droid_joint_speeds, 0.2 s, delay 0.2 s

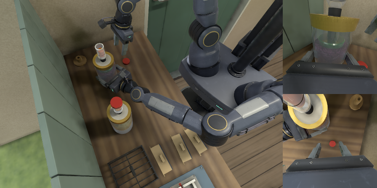R joints 30 1 -5 111 -15 46 -17, 347 -445 143, 19 -4 -98, -20 -98 0, 60. L joints -19 100 55 58 39 8 56, 456 -432 71, 8 -98 -19, -100 -8 0, 91. Torso joints 504. Base. Camera 662 9 764, -32 -31 -90, -72 70 1

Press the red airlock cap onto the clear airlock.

[0.07, 0.49, -0.14, 0.02, -0.12, -0.21, 0.20, 0.45, 0.00, 0.00, 0.00, 0.00, 0.00, 0.00, 0.00, 0.26, 0.000, 0.000, 0.000, 0.00]
